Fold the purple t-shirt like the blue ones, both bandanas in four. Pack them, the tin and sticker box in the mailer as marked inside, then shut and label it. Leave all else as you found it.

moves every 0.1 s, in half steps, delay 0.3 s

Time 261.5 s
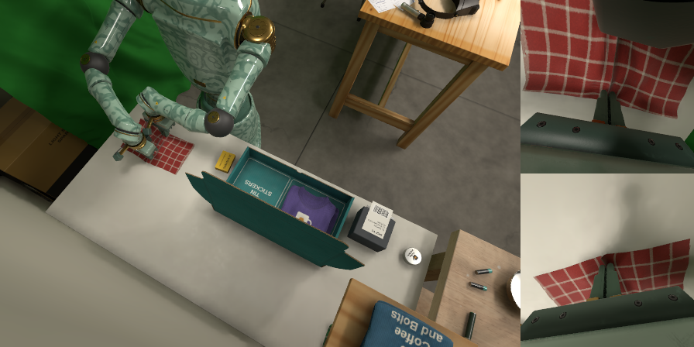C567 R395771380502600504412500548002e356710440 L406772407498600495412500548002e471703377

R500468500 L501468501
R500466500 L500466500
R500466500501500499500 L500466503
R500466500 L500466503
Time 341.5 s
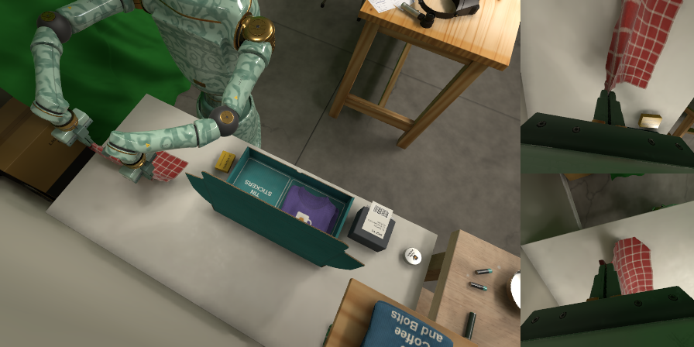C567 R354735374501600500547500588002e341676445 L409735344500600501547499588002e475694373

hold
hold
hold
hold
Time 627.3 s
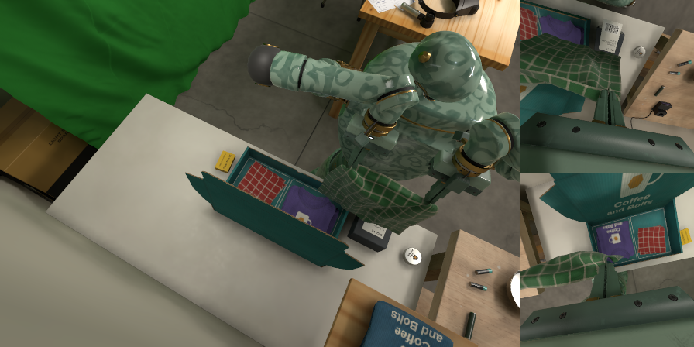C567 R563677331485595473412500547002e505636375 L608677307486595472588500453002e676636282

hold
hold
B500499500
B499497500
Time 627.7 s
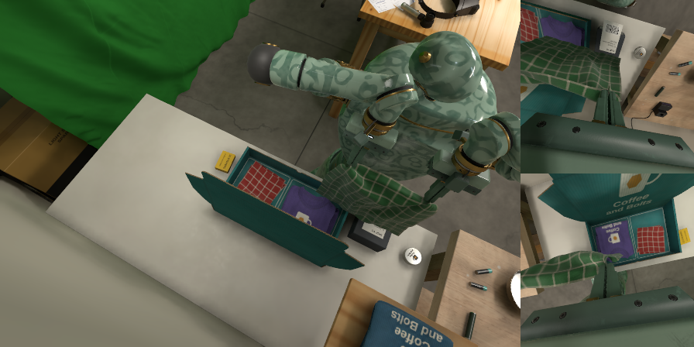C567 R563677331485595473412500547002e506636375 L608677307485595473588500453002e676636282

B499493500
B498489500
B498485500
B497482500
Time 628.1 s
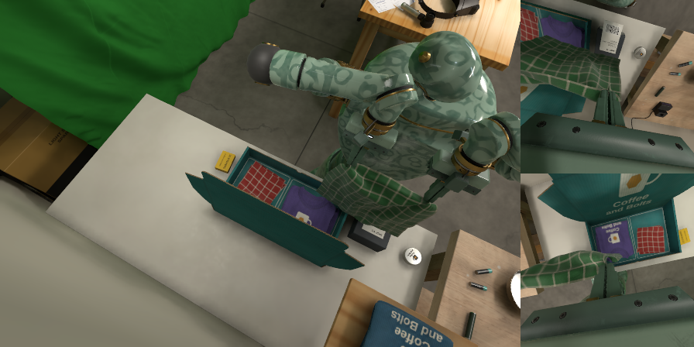C567 R563677331485595473412500547002e505636375 L608677307485595473588500453002e675636282

B497479500
B496475500
B495472499
B495469499
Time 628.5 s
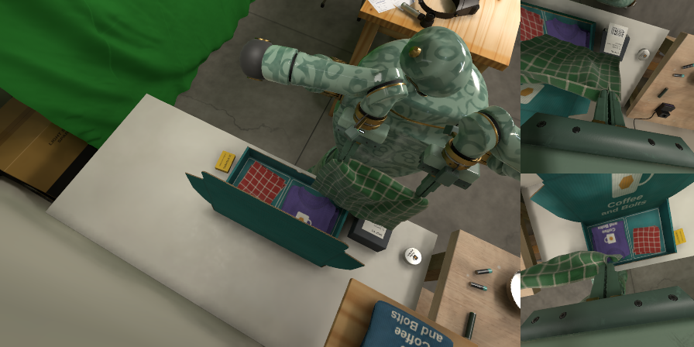C567 R558677335485595473412500547002e500636379 L602677311485595473588500453002e670636286

B495466500
B494463500
B493460500
B493457500
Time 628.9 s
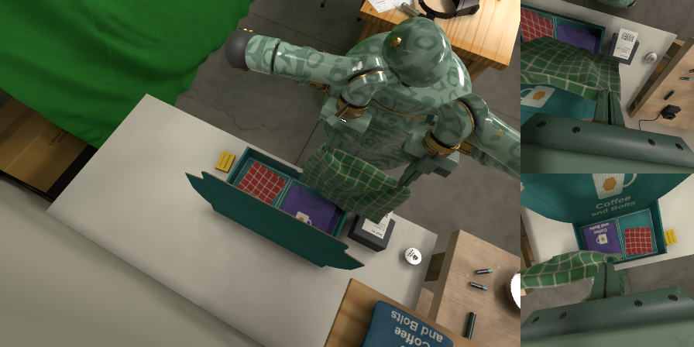C567 R548677343485595473412500548002e490636387 L593677318485595473588500453002e660636293

B493455499
B492453499
B492451500
B492449500
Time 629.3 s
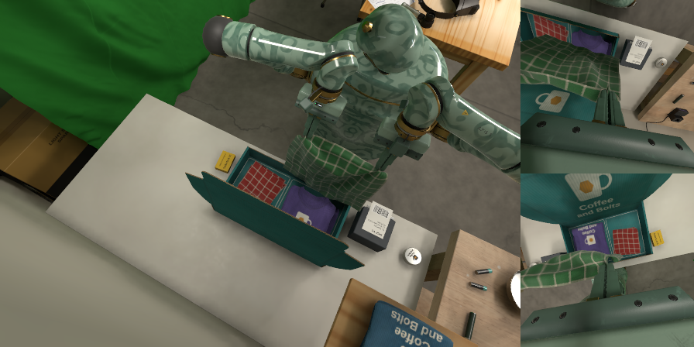C567 R532677355485595473412500548002e472636401 L576677331485595473588500453002e642636308

B491448499
B491446499
B491445500
B491444500
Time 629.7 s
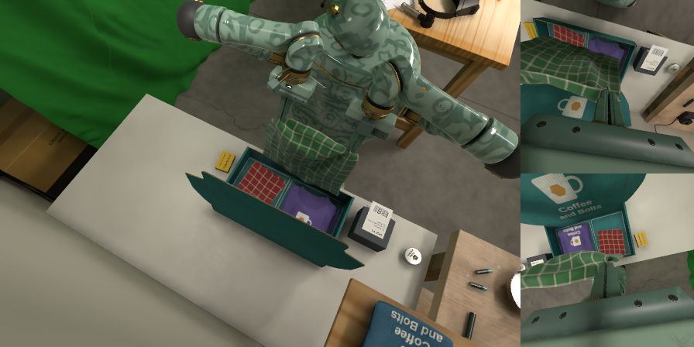C567 R514677369485595473412500548002e454636415 L559677344485595473588500453002e624636322

B491444499
B491443499
B490443500
B490442500
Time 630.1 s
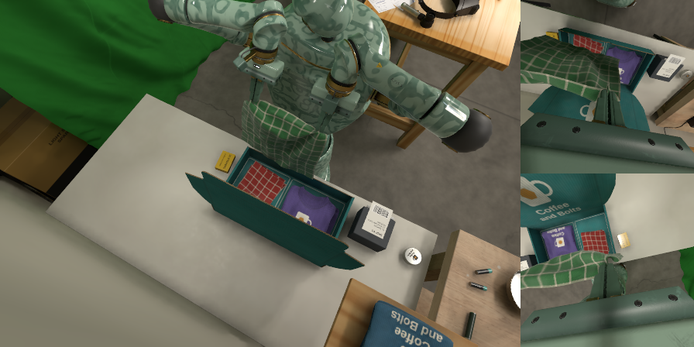C567 R496677382485595473412500548002e439636427 L541677358485595473588500452002e609636333

B491443499
B491444499
B491444499
B491445500
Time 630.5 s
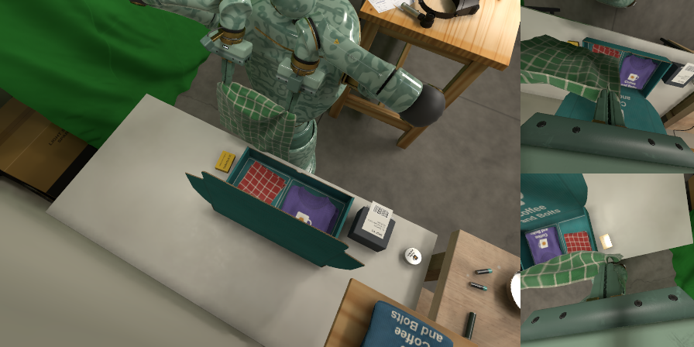C567 R476677398485595473412500548002e419636443 L521677374485595473588500452002e588636349

B491446500
B491448500
B492450499
B492452499
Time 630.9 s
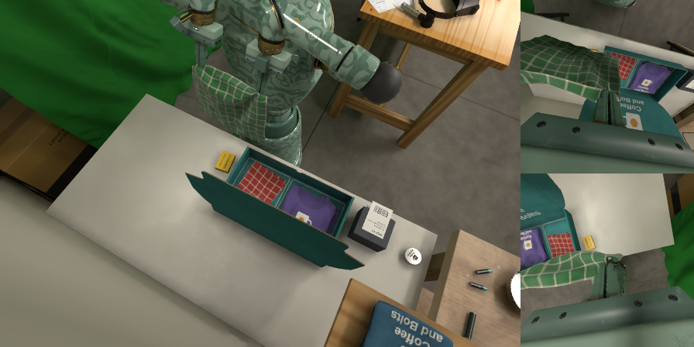C567 R454677416485595473412500548002e394636462 L498677391485595473588500452002e564636368

B493453500
B493455500
B493458499
B493461499
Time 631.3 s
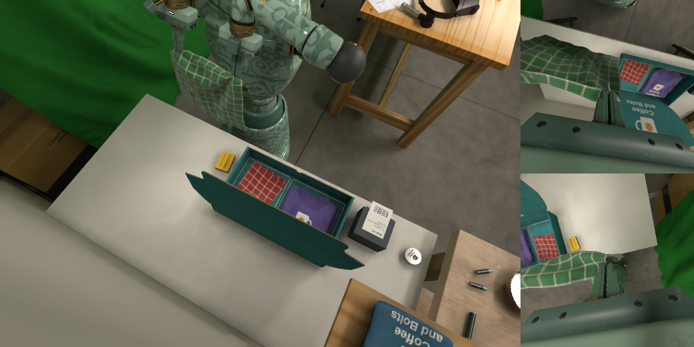C567 R436677430485595473412500548002e377636476 L480677405485595473588500452002e546636381

B494463500
B495466500
B495470500
B495473500
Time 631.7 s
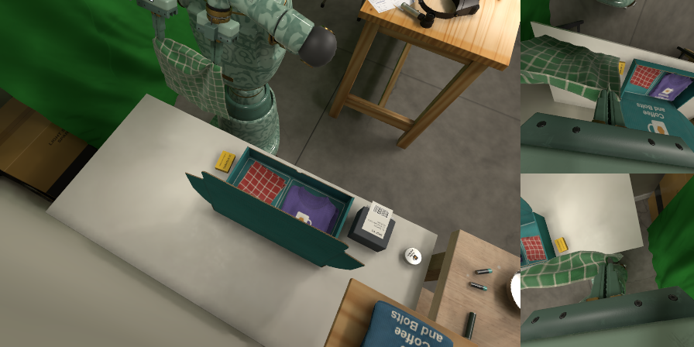C567 R421677441485595473413500548002e363636487 L466677417485595473588500452002e532636393

B496476500
B497479500
B497483499
B498487499
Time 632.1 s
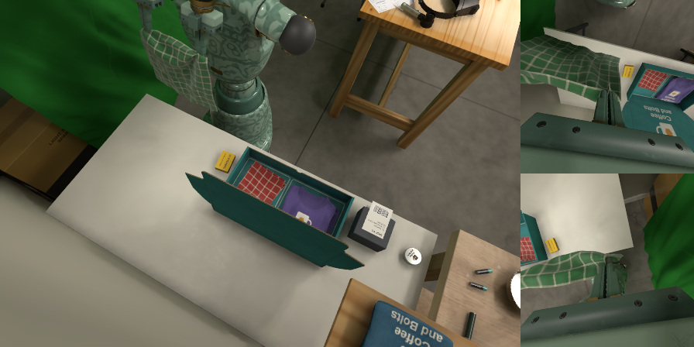C567 R412677449485595473413500548002e355636493 L456677424485595473588500452002e524636399

B499490500
B499494500
hold
hold
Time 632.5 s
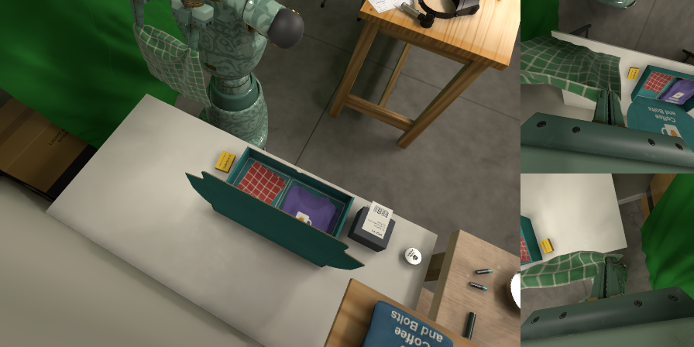C567 R405677454485595473413500549002e348636499 L449677430485595473588500452002e517636404

hold
hold
hold
hold
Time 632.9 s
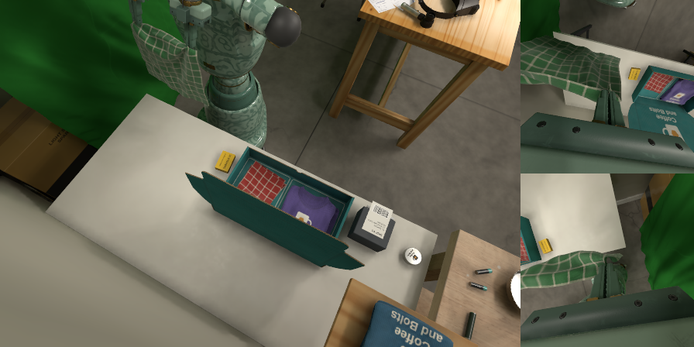C567 R404677455485595473413500549002e347636499 L449677430485595473588500452002e516636404

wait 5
R501500501 L501500501
R503506503501500499500 L503506503501500499500
R502516504504500498500 L504516504504500498500
R503528506506500497500 L506526506506500497500
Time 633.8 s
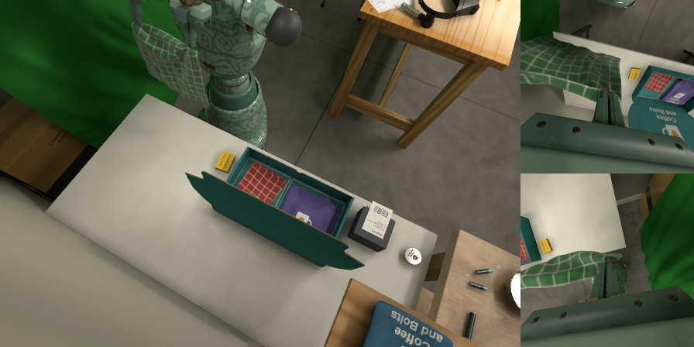C567 R404677455485595473413500549002e347636499 L449677430485595473588500452002e516636404

R506536508507498496500 L507534507507500496500
R506540508508498494500 L509540508510500496500
R504542507510500496500 L509544508510500496500
R506544506510500496500 L509544505508500494500
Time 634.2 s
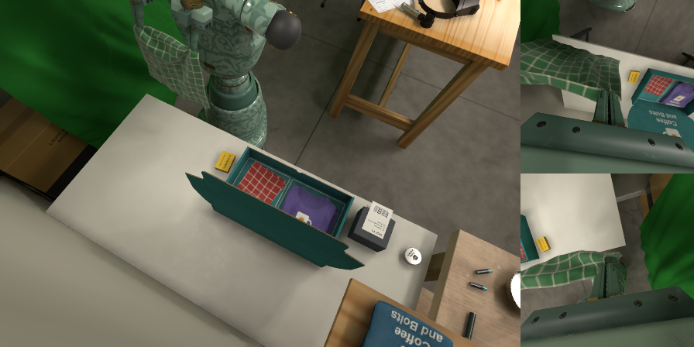C567 R405681456487596476413500549002e346639497 L450681431487596476588500452002e516639402

R506544506510498496500 L507542507508498494500
R504542507508498494500 L506542506510498496500
R503544506508500494500 L504544504510500496500
R502546504507500496500 L504546504510500496500
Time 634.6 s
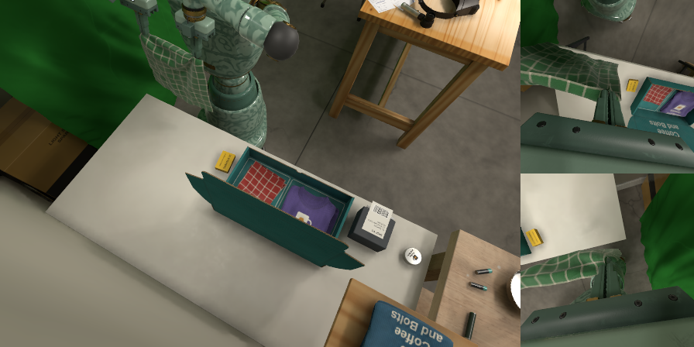C567 R406690457490598482412500548002e345643495 L451690432490598482588500452002e515644400

R500548503508500497500 L503548503507500496500
R500550503508500497500 L501550501507500496500
R500552503508500494500 L501550501508500497500
R499550501508500494500 L501548501508500497500
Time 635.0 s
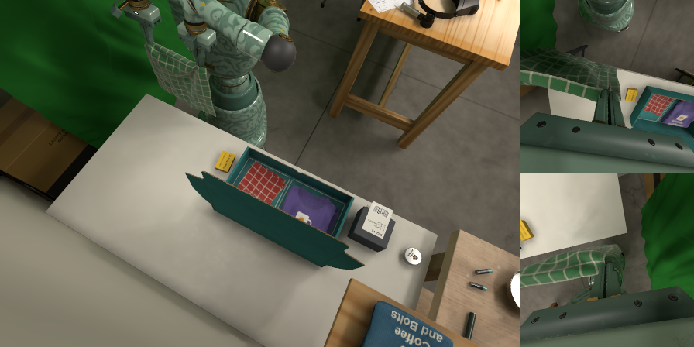C567 R406700458494599489412500548002e342650491 L452700433494599489588500453002e514651396

R500542500507500496500 L500544500507500496500
R500532500506498497500 L500534500507500496500
R499524499506498497500 L500524497507502496500
R494516489504500498500 L495516487
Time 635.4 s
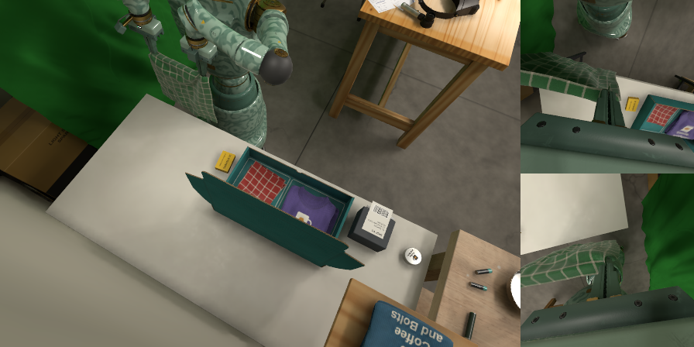C567 R406711458498600496412500548002e340660488 L453711433497600495588500453002e513659393

R488510478 L488510478
R482508469 L484506468
R476506461 L479506461
R475506457 L476506455
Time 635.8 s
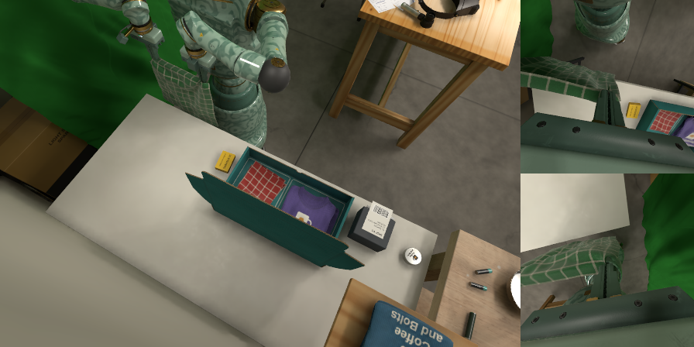C567 R406717457500600500412500547002e339665487 L452717432500600500588500452002e512665391

R475506454 L476504452
R476506455 L476506455
R476506458 L476508458
R478510462 L479510461
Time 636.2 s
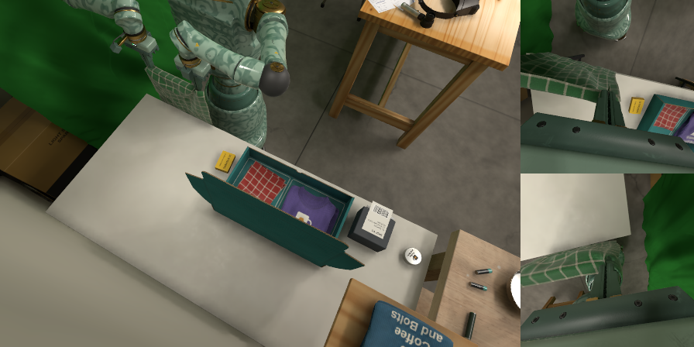C567 R401719448500600500412500547002e339668486 L447719423500600500588500452002e512669391

R479512464 L481510462
R479512464 L482512464
R481512465 L482512464
R481512465 L482512464
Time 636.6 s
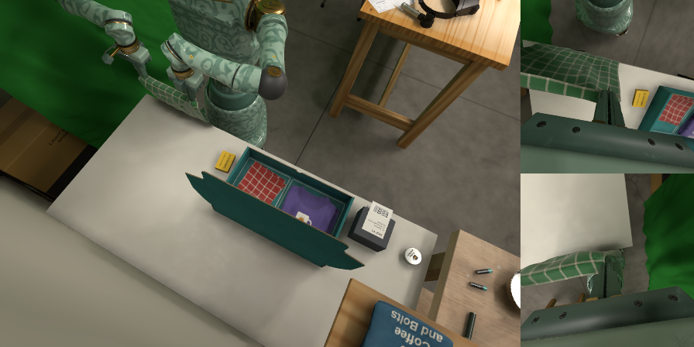C567 R395721437500600500412500547002e340673484 L441721413500600500588500452002e510673390

R481514465 L482514464
R481516465 L481516465
R481516465 L481516465
R481516465 L482514466e486524500
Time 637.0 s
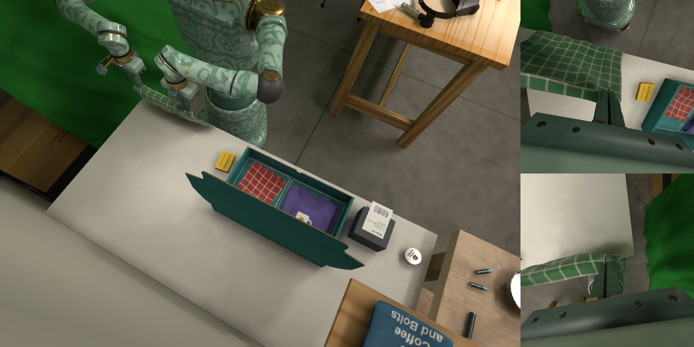C567 R391724430500600500412500547002e341675482 L438724405500600500588500452002e508675390

R482514469 L484514468
R490508482 L491510480
hold
hold
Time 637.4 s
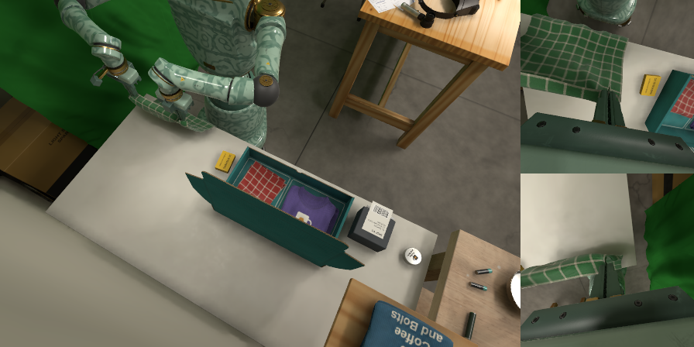C567 R387727422500600500412500547002e342679479 L433727398500600500588500452002e505680390

L501498501500498500500
R499500501
hold
hold
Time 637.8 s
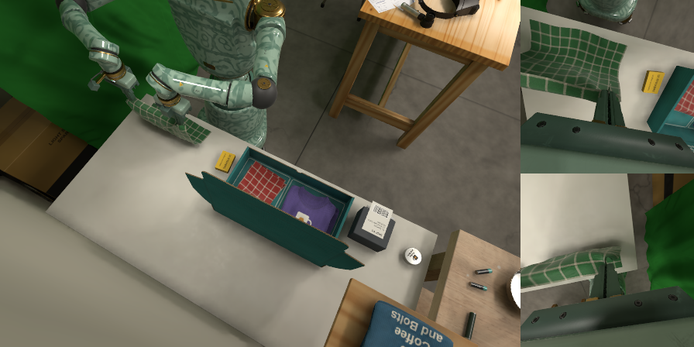C567 R386729420500600500412500547002e343680479 L432729395500600500588500452002e504682390

R493508487 L494506486
R485516472e511522486 L487516471
R481522465 L482522464
R479522467 L481522465
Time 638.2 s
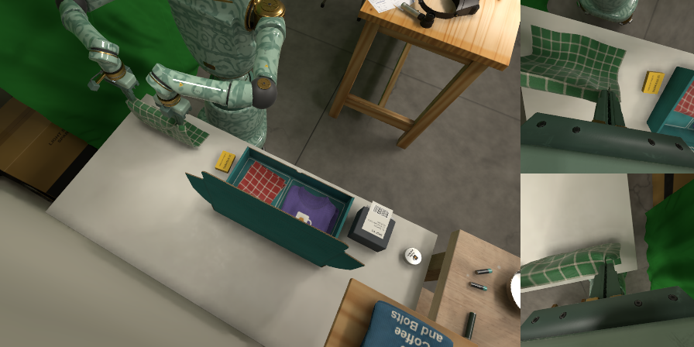C567 R385729419500600499412501547002e343681478 L432729395500600500588500453002e504682390

R481520468 L484522468
R481520468 L484522468
R482522466 L484522465
R481522468 L484522465
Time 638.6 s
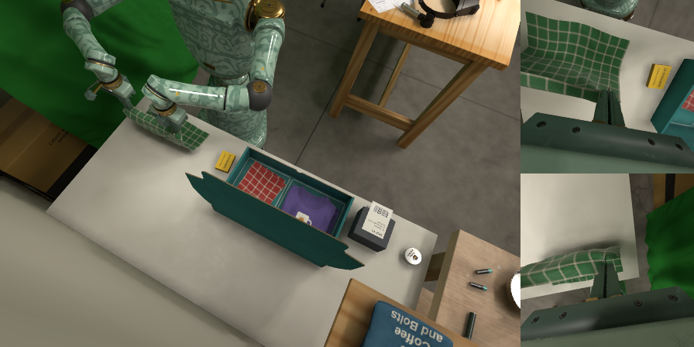C567 R382733413501600500412501547002e345685476 L428733388500600501588500453002e501685390

R481522468 L484522468
R481520468 L484522468
R482522469500500503500 L484522468
R482520472 L485520469
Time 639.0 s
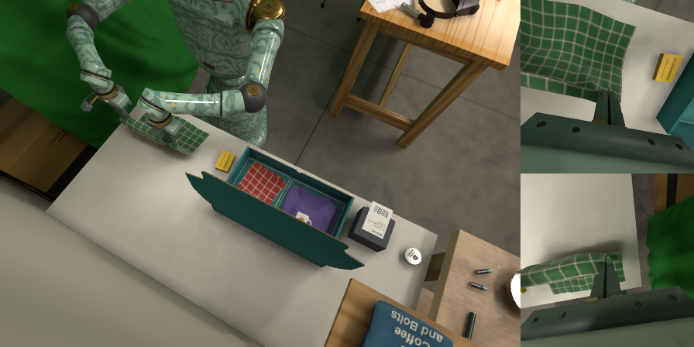C567 R378738404501600500412501547002e350690471 L424738379500600501588500453002e495690392

R485514478 L490516476
R491510486 L494510486
R497508497 L500508497
R502510507 L506510506
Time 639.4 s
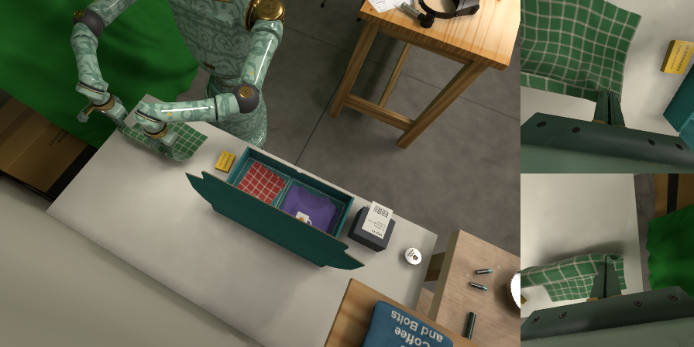C567 R374743398500600500412500547002e354692468 L420743373500600501588500453002e490692393

R506514514 L509514514
R509516520 L512516520
R512514525 L515514522
R513512529 L516512526
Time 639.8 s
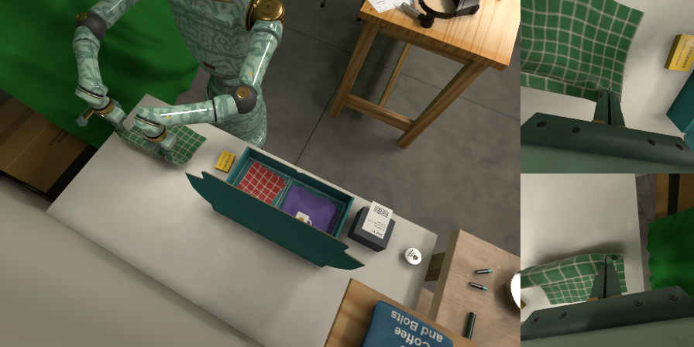C567 R374746397500600500412500547002e354694468 L420745372500600500588500453002e490694393

R515510531 L516512529
R515510531 L518510531
R515510531 L518510531
R515510531 L516510529
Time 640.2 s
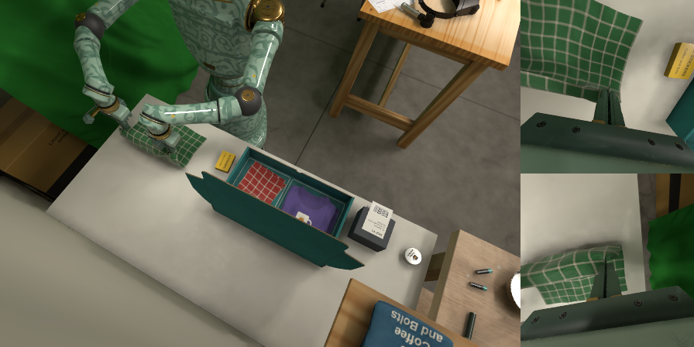C567 R377749402500600499412500547002e351696472 L422749378500600500588500453002e495696392

R513512529 L516512529
R513514529 L518514528
R515514528 L516516526
R513514527 L516516526
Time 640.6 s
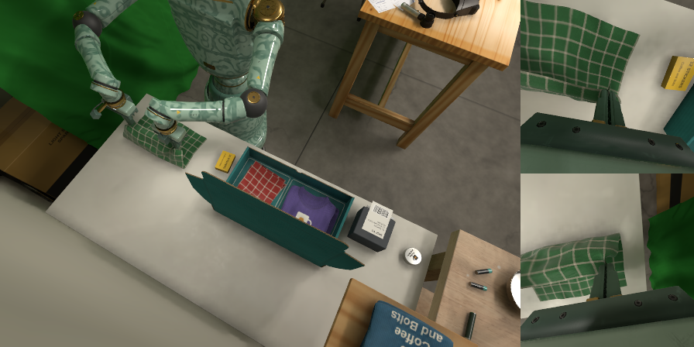C567 R380751408500600499412500547002e349697474 L425751383500600500588500453002e498697392

R513516527 L516516526
R515518528 L515516525
R512518528 L515518525
R512518525 L516520526
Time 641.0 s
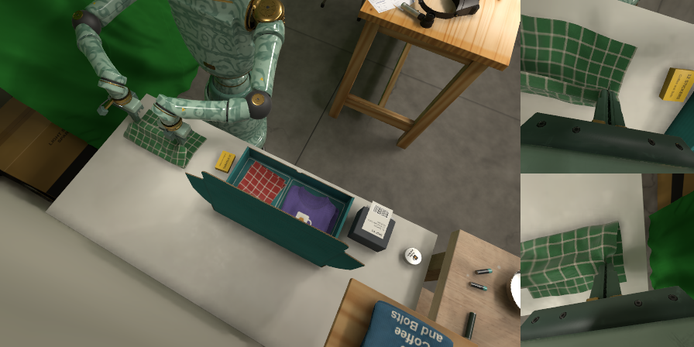C567 R382754413500600499412500547002e347699477 L429754389500600500588500453002e502699392

R512520525 L515520525
R512520525 L513518524
R512520525 L513518524
R510518521 L513518521
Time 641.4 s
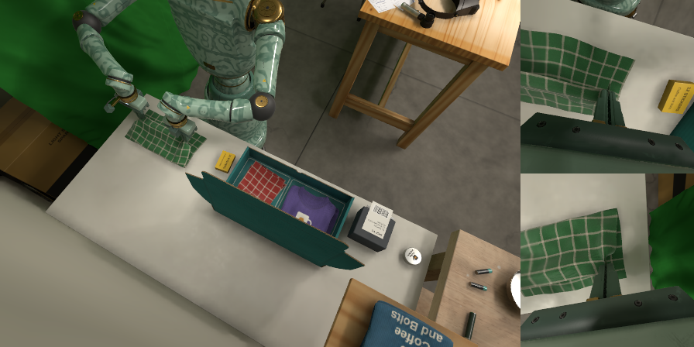C567 R386759420500600500412500547002e345702480 L432759395500600500588500453002e505702392

R509514517 L509516517
R505510513 L506512511
hold
L503500503
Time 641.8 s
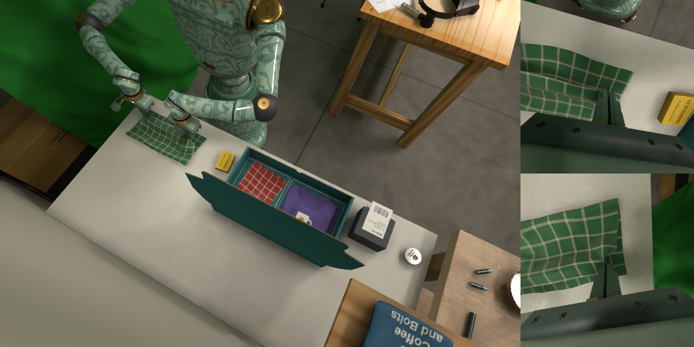C567 R388763424500600500412500547002e344704482 L434763400500600500588500453002e507705393

hold
hold
hold
R502502504 L503500503
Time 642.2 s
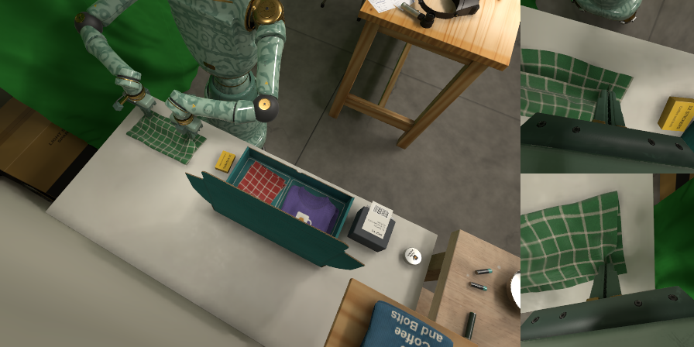C567 R389764425500600500412500547002e344705483 L435764401500600500588500453002e508705393

R504504507 L504504507
R507508513 L507508510
R507512515 L507510513
R507514515 L507512513
R509514514 L507514513499500499500
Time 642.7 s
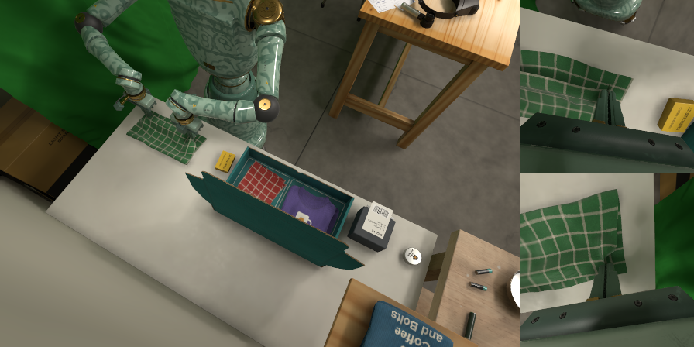C567 R389765426500600500412500547002e344706483 L435765402500600500588500453002e508706393

R507512513 L507516513
R506512511 L506514511
R504510510 L504512510
R503506506501500499510 L504510507500500500510
